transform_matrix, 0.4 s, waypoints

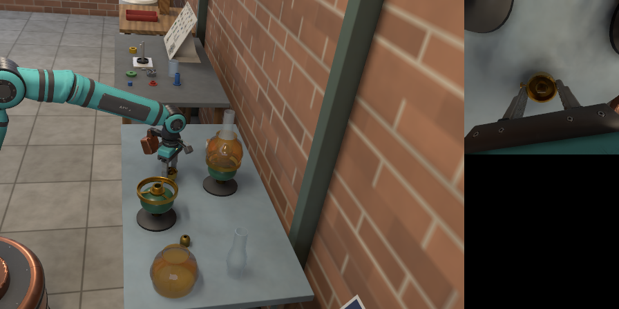R 754 220 46, 0 0 -100, -53 -85 0, 56. Camera 640 -1145 1001, 21 82 -53, 98 -17 12
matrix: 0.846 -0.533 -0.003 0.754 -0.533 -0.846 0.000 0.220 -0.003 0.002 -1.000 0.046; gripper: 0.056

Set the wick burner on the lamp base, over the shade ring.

matrix: 0.846 -0.533 -0.004 0.754 -0.533 -0.846 -0.001 0.220 -0.003 0.003 -1.000 0.056; gripper: 0.046
